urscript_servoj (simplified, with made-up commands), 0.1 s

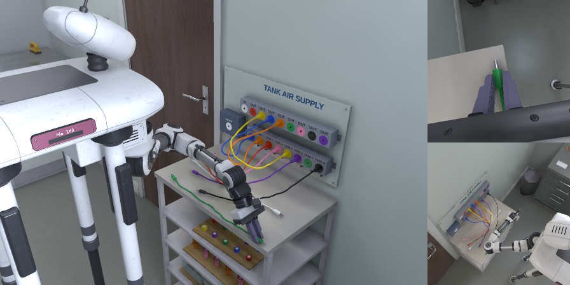R joints -41 76 105 135 -65 -59 -9, 528 -273 16, 2 -51 -86, -100 -4 -1, 13. Torso joints 659. Base. Camera -256 -932 924, 59 66 -47, 75 -66 0
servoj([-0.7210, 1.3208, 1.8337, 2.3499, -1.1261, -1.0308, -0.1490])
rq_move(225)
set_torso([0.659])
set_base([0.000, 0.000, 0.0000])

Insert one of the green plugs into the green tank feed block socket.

servoj([-0.7206, 1.3276, 1.8212, 2.3487, -1.1381, -1.0350, -0.1459])
rq_move(254)
set_base([0.000, 0.000, 0.0001])
